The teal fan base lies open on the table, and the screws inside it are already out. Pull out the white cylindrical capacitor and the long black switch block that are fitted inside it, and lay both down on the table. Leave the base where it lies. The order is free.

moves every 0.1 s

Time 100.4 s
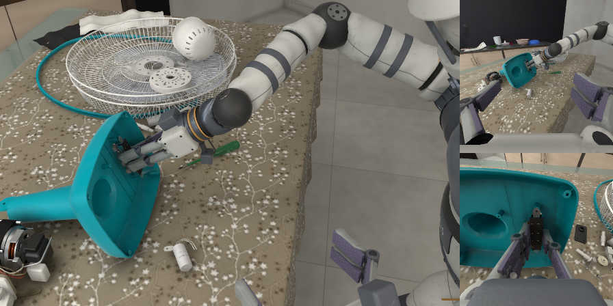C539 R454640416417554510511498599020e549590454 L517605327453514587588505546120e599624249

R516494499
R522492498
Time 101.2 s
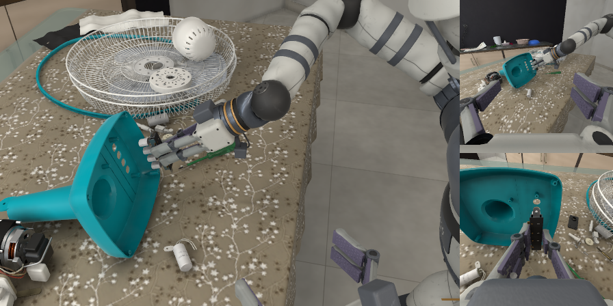C539 R470635414417554510511498599020e555582460 L517605327453514587588505546120e599624249

hold
R500500500
hold
R502500499503499499500
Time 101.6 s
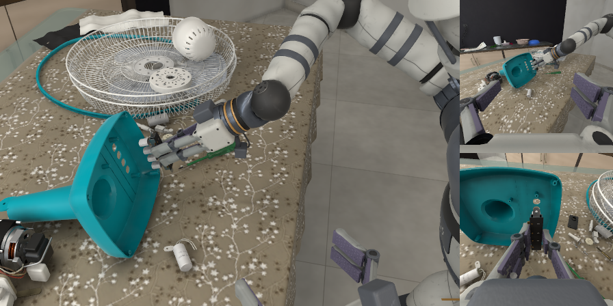C539 R470635414417554511511498599020e555582460 L517605327453514587588505546120e599624249

R505502497507496498500e500498498
R511504494516492495500e500493493
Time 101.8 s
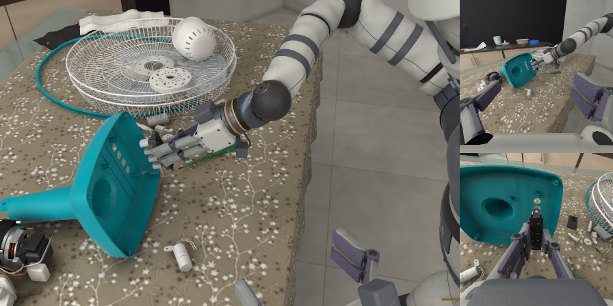C539 R470635414417555511509493599020e555582459 L517605327453515587588505546120e599624249

R517508492525487492500
R521510490532484490500
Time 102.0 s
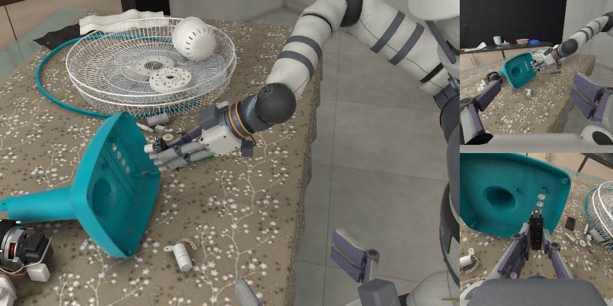C539 R473636412419557513500478598020e555580457 L517605327453514587588505546120e599624249

R523513489535482489500
R522514490537481489500
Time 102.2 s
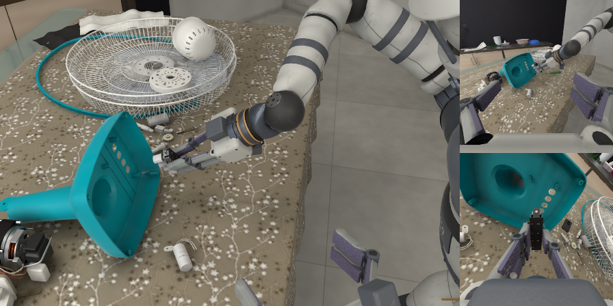C539 R478639410421559517486456589020e556576452 L517605327453514587588505546120e599624249

R520517491538480488500
R518519492538481488500e496492468
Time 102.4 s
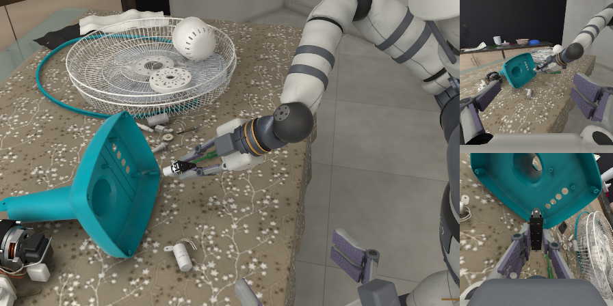C539 R482642408423560522471436571020e555573446 L517605327453515587588505546120e599624249

R517521492537481488500e494497467
R514521493535482489500
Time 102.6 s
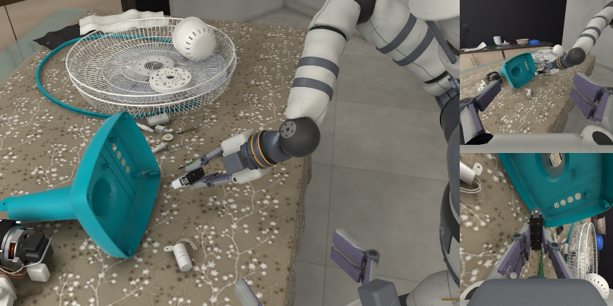C539 R485646407425560527457424549020e554572440 L517605327453515587588505546120e599624249

R512522494533482490500
R509521496526486492500
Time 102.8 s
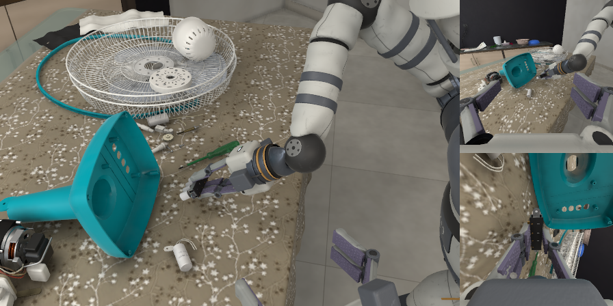C539 R488650406425558531447419524020e553572433 L517605327453515587588505546120e599624249

R506518498517491494500
R503512499509496497500
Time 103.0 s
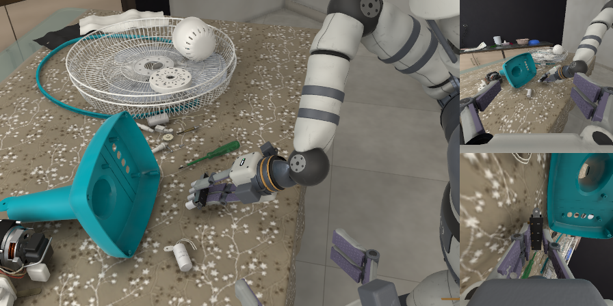C539 R489654405425557534442419509020e552573429 L517605327453515587588505546120e599624249

R501508499
R500504499501499500510
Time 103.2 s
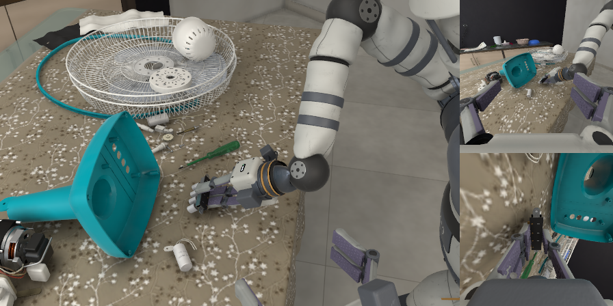C539 R489656405425556535442419505020e552574427 L517605327453515587588505546120e599624249

R500502500
hold
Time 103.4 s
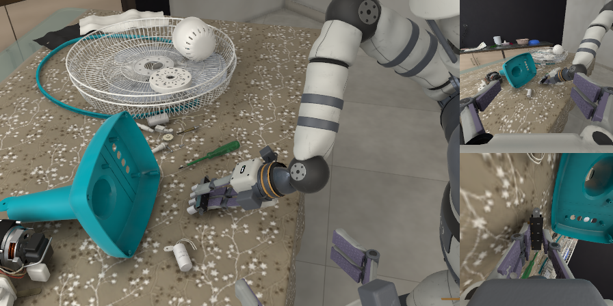C539 R489656405425556535442419505020e552575427 L517605327453515587588505546120e599624249

hold
hold
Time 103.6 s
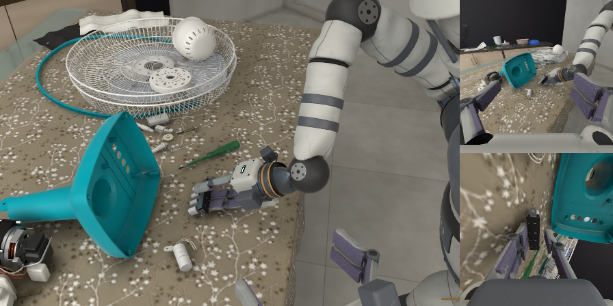C539 R489656405425556534442419505030e552575427 L517605327453515587588505546120e599624249

hold
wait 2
R502500500
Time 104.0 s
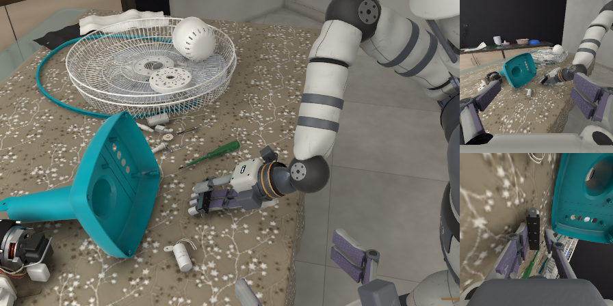C539 R489656405425556534442419505030e552575427 L517605327453514587588505546120e599624249

R504500500
R507499499
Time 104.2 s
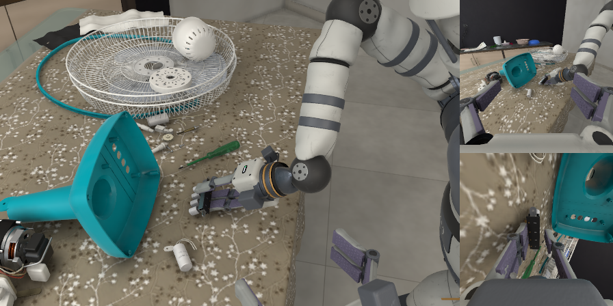C539 R490656405425556534442419505030e552574427 L517605327453514587588505546120e599624249

R510499499
R512497499
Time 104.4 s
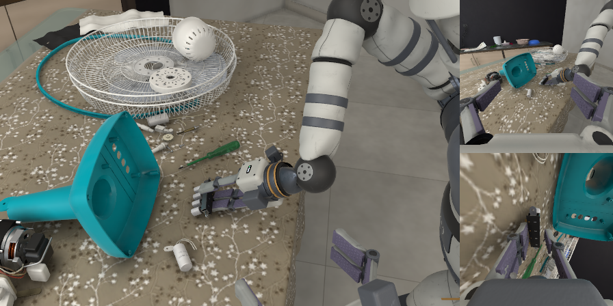C539 R493656405425556534442419505030e552574427 L517605327453514587588505546120e599624249

R514494499500500500507
R515486500500501499500
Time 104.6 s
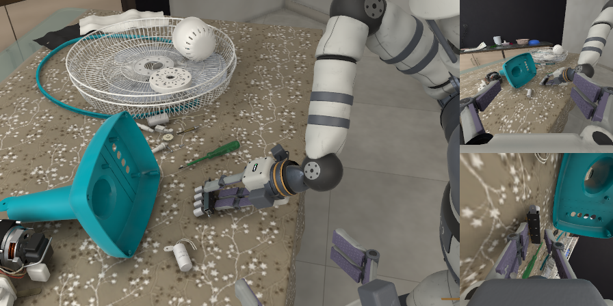C539 R496655404425556534442419505030e553572427 L517605327453514587588505546120e599624249

R516478501500501498521
R515467504499500495500e516481525
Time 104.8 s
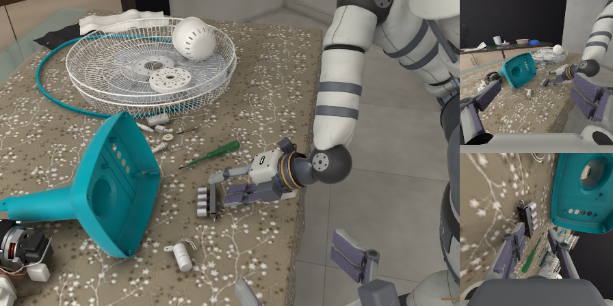C539 R499650405426557534440420505051e556569428 L517605327453514587588505546120e599624249

R514459507499500492521e514488542
R511454511499500491500e513495550
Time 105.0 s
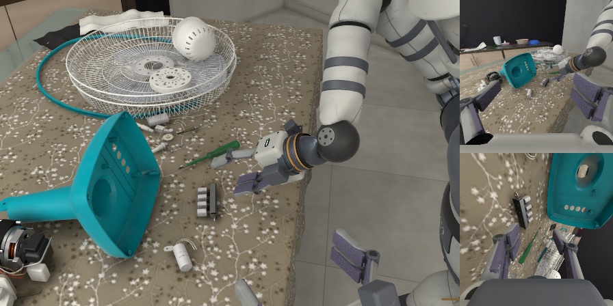C539 R502641406429562534436424506064e559565436 L517605327453514587588505546120e599624249

R509457512500500490508e512499544
R506465510500500492500e508503533
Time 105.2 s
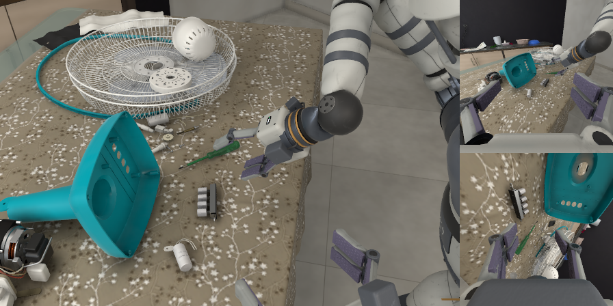C539 R503632408433567533431428506070e561565445 L517605327453514587588505546120e599624249

R504477507500501495500e502506521
R502488504500501497500e499505510
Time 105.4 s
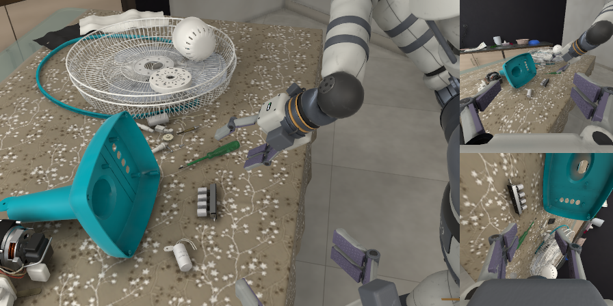C539 R504629409435569533429430506070e562566450 L517605327453514587588505546120e599624249

hold
hold
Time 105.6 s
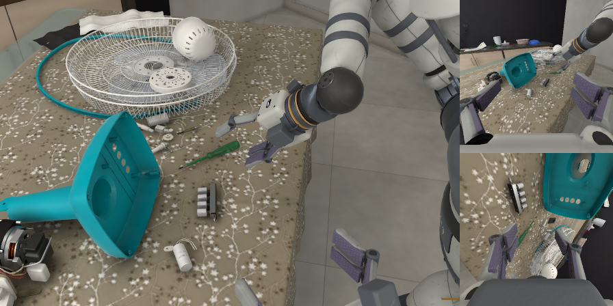C539 R504628410436570533428431506070e562566451 L517605327453514587588505546120e599624249

hold
hold
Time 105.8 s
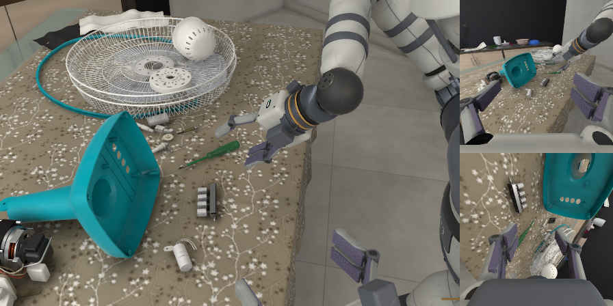C539 R504628410436569533428431506070e562566451 L517605327453514587588505546120e599624249

hold
hold
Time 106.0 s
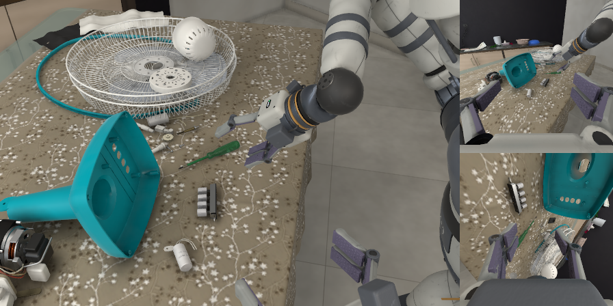C539 R504628410436569534428431506070e562566451 L517605327453515587588505546120e599624249

hold
hold
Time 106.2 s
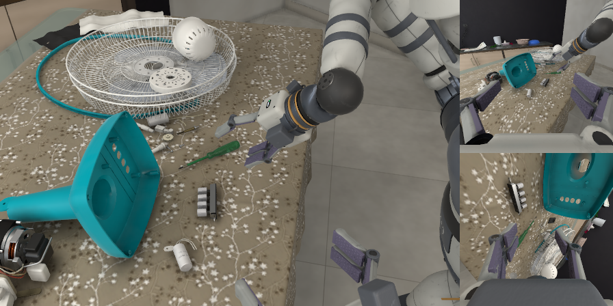C539 R504628410436569534428431506070e562566451 L517605327453515587588505546120e599624249

done
